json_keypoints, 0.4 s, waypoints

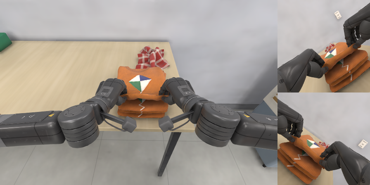R 505 -89 100, 51 21 -83, 82 18 55, 1, tips 16 36 125, 23 53 126, 1 51 127, -12 47 122, -28 49 109. L 505 53 97, 51 -20 -83, -82 17 -55, 0, tips 18 -39 124, 16 -57 126, 2 -52 126, -12 -47 122, -27 -49 109. Base. Head 0 35. Camera 169 0 457, 70 0 -71, 0 -100 0
{"right": {"points": [443.8, -114.0, 200.1, 497.0, -91.0, 94.5, 513.7, -87.3, 105.7], "thumb": [15.5, 36.5, 124.6], "index": [23.0, 53.2, 126.5], "middle": [1.2, 50.8, 127.2], "ring": [-12.3, 47.1, 121.6], "little": [-28.0, 48.7, 109.1]}, "left": {"points": [443.2, 77.9, 196.9, 496.8, 55.1, 91.5, 513.2, 51.6, 102.5], "thumb": [17.9, -39.4, 123.6], "index": [15.9, -56.9, 126.1], "middle": [2.2, -51.8, 125.7], "ring": [-12.5, -46.8, 121.6], "little": [-27.4, -48.6, 109.5]}, "base": [0.0, 0.0, 0.000], "head": [0.002, 0.618]}

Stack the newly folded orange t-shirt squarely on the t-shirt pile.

{"right": {"points": [434.8, -115.6, 190.4, 490.6, -92.6, 86.2, 506.7, -88.9, 97.5], "thumb": [19.0, 68.9, 109.6], "index": [18.6, 31.6, 116.4], "middle": [5.4, 38.0, 120.0], "ring": [-12.1, 47.0, 121.1], "little": [-27.9, 48.7, 109.1]}, "left": {"points": [434.1, 76.3, 187.6, 490.1, 53.8, 83.4, 506.2, 50.4, 94.8], "thumb": [18.9, -68.2, 109.7], "index": [19.7, -36.6, 118.0], "middle": [4.6, -42.6, 120.6], "ring": [-13.0, -46.4, 121.8], "little": [-27.3, -49.0, 109.5]}, "base": [0.2, 0.1, 0.000]}
